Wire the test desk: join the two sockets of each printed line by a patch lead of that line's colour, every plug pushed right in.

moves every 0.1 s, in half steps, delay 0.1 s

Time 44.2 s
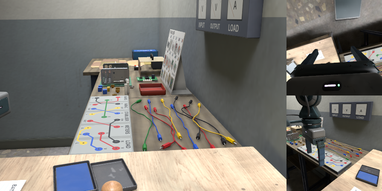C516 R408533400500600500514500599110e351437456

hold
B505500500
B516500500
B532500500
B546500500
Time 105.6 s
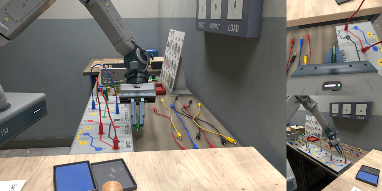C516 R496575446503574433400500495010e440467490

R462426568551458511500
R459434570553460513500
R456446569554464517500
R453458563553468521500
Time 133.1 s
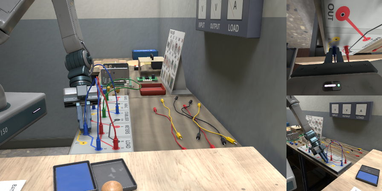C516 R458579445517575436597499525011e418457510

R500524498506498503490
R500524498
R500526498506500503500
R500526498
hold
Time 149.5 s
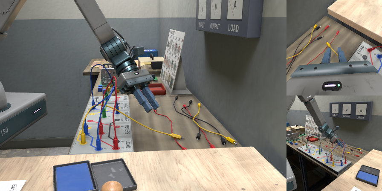C516 R510568450555570454436499423023e429454475

R563550478495470491500
R548550482497478495500
R526540488498486498500
R510528492500494498500
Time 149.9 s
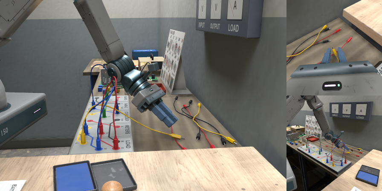C516 R524578447568565466455499411023e440463467

R501514494
hold
hold
hold
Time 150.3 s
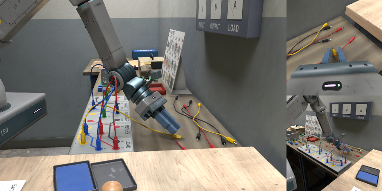C516 R525582446569564468458500409023e443466464

hold
hold
R500500498
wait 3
R498504500
R498510502
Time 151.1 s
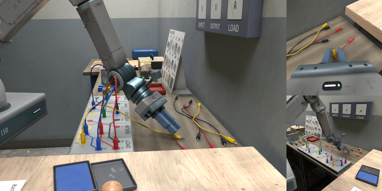C516 R525582446569565468458500409023e443466464

R498514502
R500514500
R500512500
R500510500
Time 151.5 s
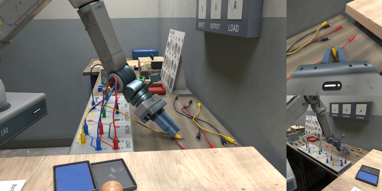C516 R525584446569564467458500409023e444468463

R500506500
R500502500500500500477
hold
R500500500
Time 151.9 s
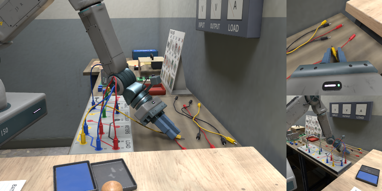C516 R525586446569565467458500409014e445469463

hold
R500498500
R500488500498502498500
R500476500497508495500
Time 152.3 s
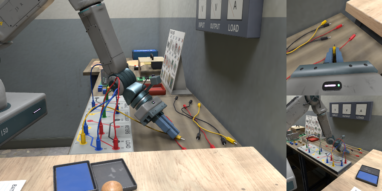C516 R525586446569565467458500409010e445469463

R500470500494524489500
R500472500492540486500
R500480500492552488500
R498486502497558495500e513522553
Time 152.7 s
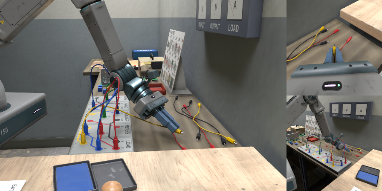C516 R525580446567558454444500417010e444468471

R495492503508556510500e509514520
R493496507525548521500e503502482
R490494508542538528500e496488442
R488492512553528532500e491484411
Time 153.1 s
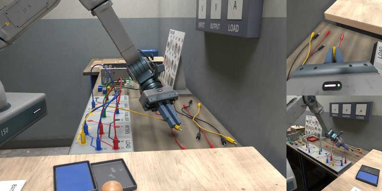C516 R525578447542564436417500445010e446471476

R483490513563516533500
R479486517568506532500
R472480520568496532500
R463476524565486534500
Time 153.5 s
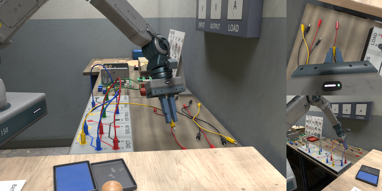C516 R521576450516593466410499457010e443468455

R451470528561474535500
R440464532557464536500
R429458534548456537500
R423456535540448537500
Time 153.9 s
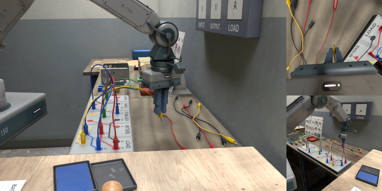C516 R512569456493599509419500442010e439471433

R417458534532440536500
R411460531524434535500
R408466527515430531500
R407474520508428526500
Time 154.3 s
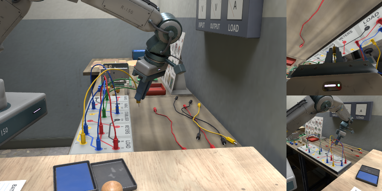C516 R495560463462589523450501414010e438475427

R408492506502426514500
R410514491499428506500e480478499
R416542471499438494500
R424564460500450486500
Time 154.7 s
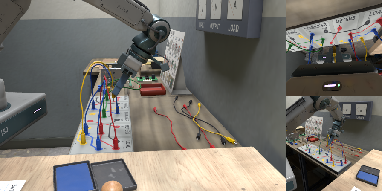C516 R476558465445584500500501400010e437472429

R433566462502468486500
R446556472502484490500
R462538483
R475522490500498498500
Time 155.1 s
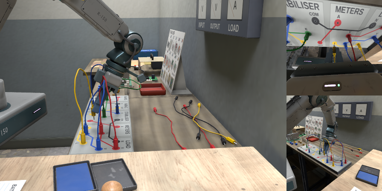C516 R462571458454588488526500403010e430468424

R487508496
R496502499
hold
hold
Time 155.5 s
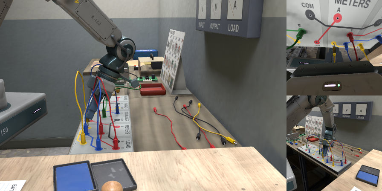C516 R458574457455588488527500404010e428468422

hold
hold
R500502500502500500504
R500504500508500501500
R500506500510500502500
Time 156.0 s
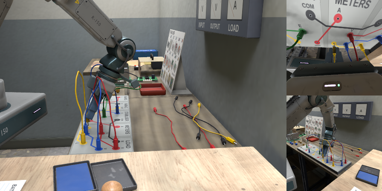C516 R458574457455588489527501404010e428468422

R500510500
R500512500
R500512500
R500510500
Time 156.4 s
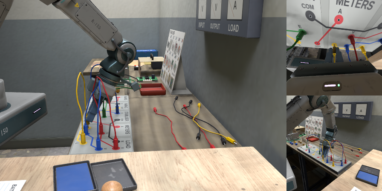C516 R458576457454588492527505404010e429470420

R500514500
R500516500
R500518500
R500518500
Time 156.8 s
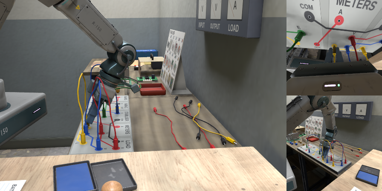C516 R458578457454588492527505404010e430471420

R500522498
R500526498
R500528500
R500532500
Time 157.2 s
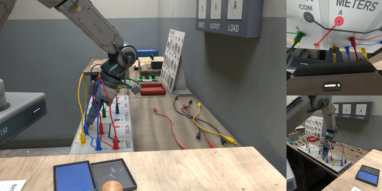C516 R458578457453588491527505404010e431472420

R500536500
R500538500
R502502500500500500500
R500502500502500498500
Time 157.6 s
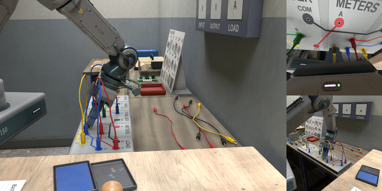C516 R458579457452587491526505404010e432473420

hold
R500502500501500496500
hold
hold
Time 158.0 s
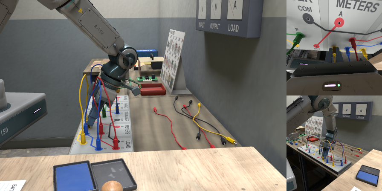C516 R458579457453588491527505404010e431473420

R500502500503500496500
R498510500
R498516500
R498524500
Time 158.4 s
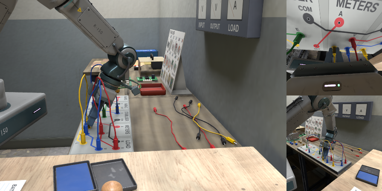C516 R458579457453588491527505404010e431472420

R498530500
R498532500
hold
hold
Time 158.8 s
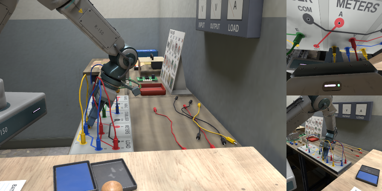C516 R458579457452587491527505404010e432473420

R498518498503502494490
R498508498503502494513
R498504500
R498502500
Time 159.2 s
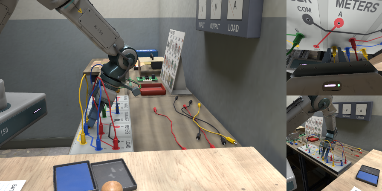C516 R458580457453588492526505404023e431473420

hold
R500498500
R500486500498500500500
R500470500
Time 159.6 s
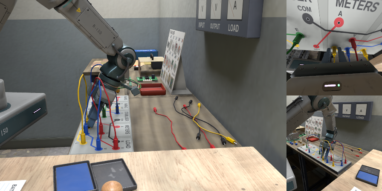C516 R458580457454588492526505404023e430472420

R505442505496502499500
R515418509496506499500
R535402522496510497500
R555398532497516495500
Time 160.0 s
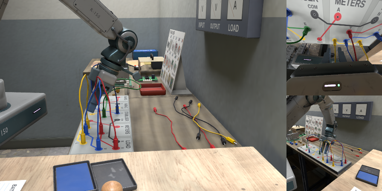C516 R460566458454589491523502403023e426466423

R577408538497524491500
R593426534498532486500
R602454518499542473500
R604480498498550463500
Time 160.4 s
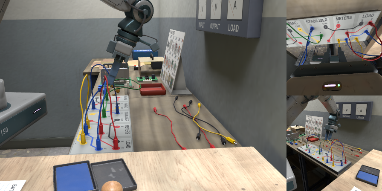C516 R477548465462592498504500400023e426461430

R592506475496552455500
R580526457490550450500
R569538441485550449500
R564542434480548450500
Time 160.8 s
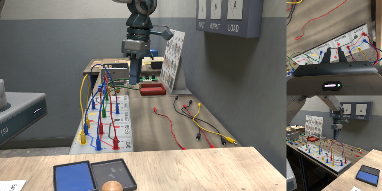C516 R496550460494600502467500406023e423458431

R563544430478548453500
R565542430475546459500
R567540430472546463500
R567540432469544466500e551518547
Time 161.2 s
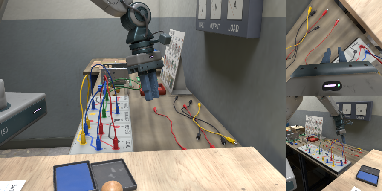C516 R509558445522596482437500423023e423455437

R562544438467542470500
R555552441466540472500
R548558445462538473500
R543562449462536475500
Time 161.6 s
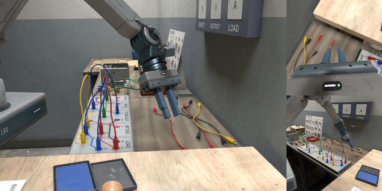C516 R522568432531583453416500445023e435461448

R535564459467530482500
R526560470474524487500
R513546482483514493500
R504532490490506496500
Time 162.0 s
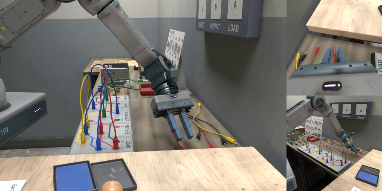C516 R529580424527566430407500464023e450476457

R501516496
hold
hold
R498500500
hold
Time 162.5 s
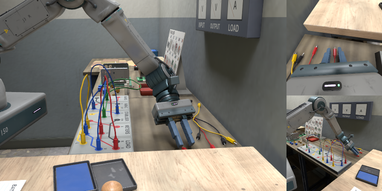C516 R529583424527564428406500465023e453481459

R500506500
R500510500
R498514500
R498514500
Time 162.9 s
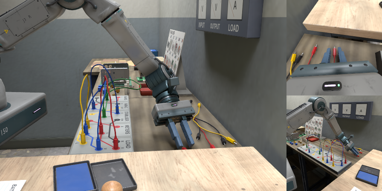C516 R529584424527564428406500465023e454482459

R500512500
R500510500
R500506500
R500502500500500500477
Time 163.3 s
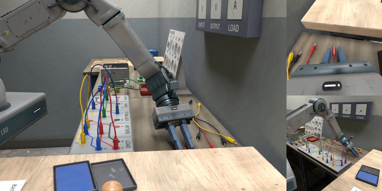C516 R529587424527564428406500465023e455483459

hold
hold
hold
R500500500
R498488500502500500500
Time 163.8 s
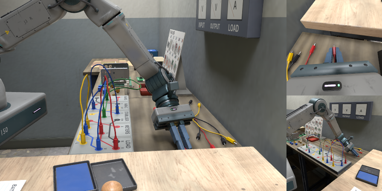C516 R529587424527564428406500465010e455483459

R495470503504498501500
R480446509515492507500
R463430516526488513500e435416456
R443424525539484519500e416408437
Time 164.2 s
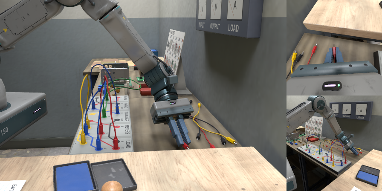C516 R527581425527568432407500463010e451477458

R429432532549482525500
R424446540556484528500
R425462544559486533500
R429480545565486538500
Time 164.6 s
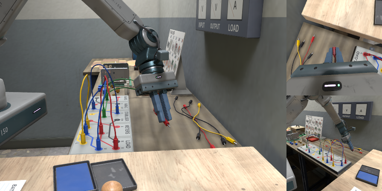C516 R514567431521590461412500452010e432460444

R431492545568488542500
R433500545569492544500
R435508548571492547500e505572401
R432520553569494546500e516586409
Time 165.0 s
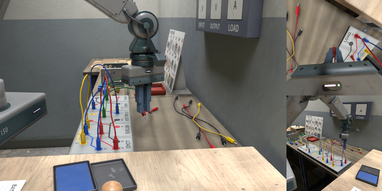C516 R499564440495600507417500445010e425463425

R431530557564494543500e519590424
R437536558547496534500
R448538554530498524500
R465530541516500511500
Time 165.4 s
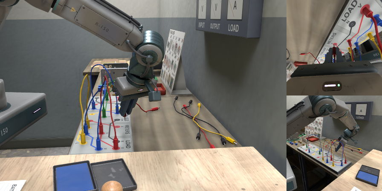C516 R485570452466582546419500441010e428480410

R479520525
R490510510
hold
hold
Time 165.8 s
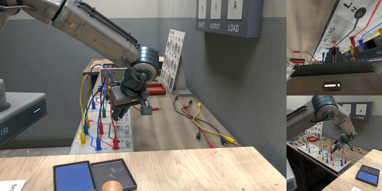C516 R480574458463577552419500441010e429483408

hold
R500500500500498502504
R500504502
R500510502
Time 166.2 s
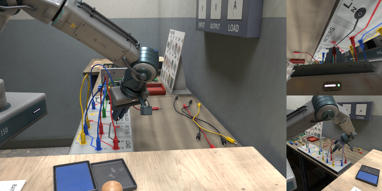C516 R480574458462577552419500441011e429483408

R500510500
R500510500
R500512500
R500512500
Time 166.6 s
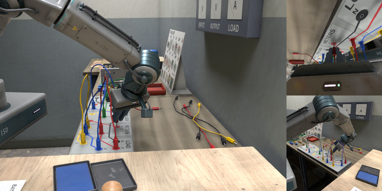C516 R480576458461577551420500441011e430484408

R500512500
R500514500
R500518500
R498520500
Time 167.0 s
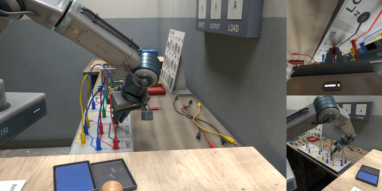C516 R480578458461576552420500440011e431486408

R498520500
R498524500
R498528500
R498532500
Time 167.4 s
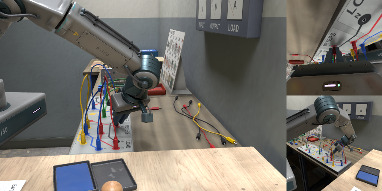C516 R480579458461576553420500440011e431487407

R498536500
R498538502
R498538502
R500502500498500500500
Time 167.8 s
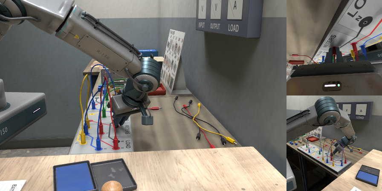C516 R480580458461575553420500440011e432488407

hold
hold
hold
hold
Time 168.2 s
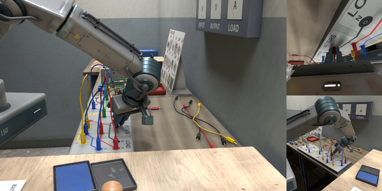C516 R480580458461575553420500440011e432488407

hold
R498510500496502497500
R498518500
R500524500
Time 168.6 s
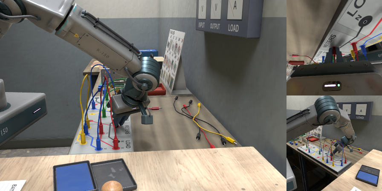C516 R480580458462576553419500441011e432487407

R500532500
hold
hold
R498520500494500497490
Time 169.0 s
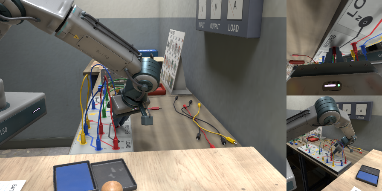C516 R480580458461575553419500441011e432488407

R498510500494500497512
R498508500
hold
R500500502
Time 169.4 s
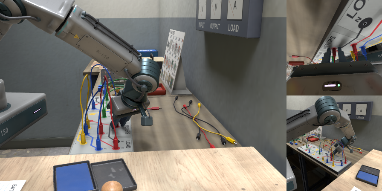C516 R480581458462576552419500441023e431488407

R502498500
R507490495
R512476490498498500500
R528456491491492494500
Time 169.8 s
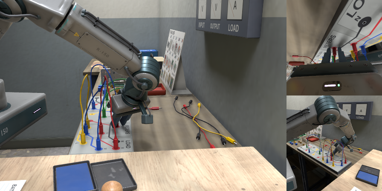C516 R481580457462577552419500441023e431487407

R543442499482484487500
R553444523474476475500
R557454548465470468500
R557466567462466461500
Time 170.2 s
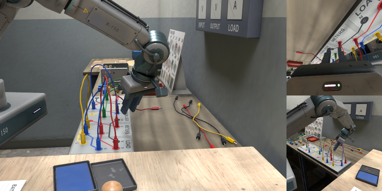C516 R490569459467588535428500431023e433479415

R556476575465464457500
R553482578467466454500
R553484580470466452500
R556490585472468451500
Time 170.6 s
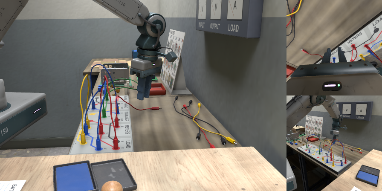C516 R502564476492600505448500415023e436467435

R560500588476468451500
R561512592482468454500
R561524594485470457500
R553532592489470458500
